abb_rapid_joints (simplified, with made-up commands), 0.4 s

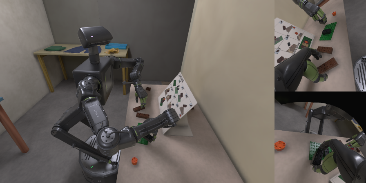R joints 67 56 -65 92 112 -107 -103, 385 -285 64, 0 -2 -100, -80 59 -1, 58, tips 15 9 124, 24 81 125, 7 81 125, -10 42 56, -22 42 51. L joints 77 42 -91 138 50 -64 49, 320 28 54, 0 0 -100, -59 81 0, 61, tips 15 -9 124, 24 -85 125, 7 -85 125, -10 -40 67, -22 -40 59. Torso joints 307. Base. Camera 346 -809 680, -5 85 -52, 100 7 2
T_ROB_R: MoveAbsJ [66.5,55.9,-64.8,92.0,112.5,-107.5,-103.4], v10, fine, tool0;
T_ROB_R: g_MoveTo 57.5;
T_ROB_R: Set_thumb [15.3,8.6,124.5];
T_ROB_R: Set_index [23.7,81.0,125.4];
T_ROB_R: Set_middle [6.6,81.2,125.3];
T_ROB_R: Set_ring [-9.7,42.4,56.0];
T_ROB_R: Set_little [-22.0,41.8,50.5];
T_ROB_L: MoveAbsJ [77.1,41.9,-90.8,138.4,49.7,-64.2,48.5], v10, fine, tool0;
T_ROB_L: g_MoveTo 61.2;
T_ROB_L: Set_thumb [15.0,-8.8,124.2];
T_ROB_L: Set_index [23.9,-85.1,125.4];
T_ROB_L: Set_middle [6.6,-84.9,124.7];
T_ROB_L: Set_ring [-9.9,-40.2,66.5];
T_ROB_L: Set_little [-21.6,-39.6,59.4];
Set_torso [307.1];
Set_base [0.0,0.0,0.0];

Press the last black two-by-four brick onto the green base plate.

T_ROB_R: MoveAbsJ [71.0,56.7,-73.3,102.2,113.8,-108.6,-110.4], v150, fine, tool0;
T_ROB_R: g_MoveTo 42.8;
T_ROB_R: Set_thumb [17.9,42.7,117.8];
T_ROB_R: Set_index [22.6,63.7,122.8];
T_ROB_R: Set_middle [6.0,63.9,121.3];
T_ROB_R: Set_ring [-9.8,42.6,55.8];
T_ROB_R: Set_little [-21.5,41.4,51.3];
T_ROB_L: MoveAbsJ [77.0,41.8,-90.8,138.3,49.6,-64.2,48.6], v10, fine, tool0;
T_ROB_L: g_MoveTo 61.4;
T_ROB_L: Set_thumb [15.1,-8.7,124.1];
T_ROB_L: Set_index [23.9,-85.2,125.4];
T_ROB_L: Set_middle [6.6,-85.1,124.7];
T_ROB_L: Set_ring [-9.9,-40.2,66.8];
T_ROB_L: Set_little [-21.4,-39.6,59.0];
Set_base [0.0,0.1,0.0];
